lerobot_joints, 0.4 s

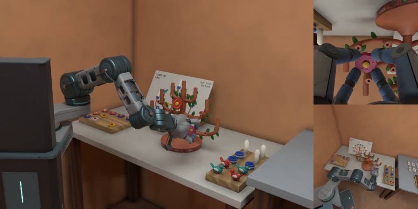R joints 52 79 59 89 -68 13 -106, 126 -633 149, 68 -59 -43, 70 34 63, 34, tips 0 -26 157, 27 0 157, 0 27 157, -26 0 157. Torso joints 573. Base. Camera -1284 -445 712, 95 -2 -30, -2 -100 2
{"j1.pos": 52.3, "j2.pos": 79.0, "j3.pos": 59.4, "j4.pos": 88.8, "j5.pos": -68.0, "j6.pos": 13.4, "j7.pos": -106.2, "grip.pos": 21, "thumb_x.pos": 0.0, "thumb_y.pos": -26.1, "thumb_z.pos": 156.9, "index_x.pos": 26.8, "index_y.pos": 0.0, "index_z.pos": 157.1, "middle_x.pos": 0.0, "middle_y.pos": 27.2, "middle_z.pos": 157.2, "ring_x.pos": -26.4, "ring_y.pos": 0.0, "ring_z.pos": 157.1, "t1.pos": 573.5, "forward.pos": 0.0, "left.pos": 0.0, "turn_left.pos": 0.0}

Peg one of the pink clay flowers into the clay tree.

{"j1.pos": 55.3, "j2.pos": 73.3, "j3.pos": 62.0, "j4.pos": 83.0, "j5.pos": -67.3, "j6.pos": 12.1, "j7.pos": -102.1, "grip.pos": 12, "thumb_x.pos": 0.0, "thumb_y.pos": -14.3, "thumb_z.pos": 151.5, "index_x.pos": 8.3, "index_y.pos": 0.0, "index_z.pos": 148.2, "middle_x.pos": 0.0, "middle_y.pos": 8.8, "middle_z.pos": 149.4, "ring_x.pos": -7.8, "ring_y.pos": 0.0, "ring_z.pos": 148.2, "t1.pos": 573.5, "forward.pos": 0.0, "left.pos": 0.0, "turn_left.pos": 0.0}
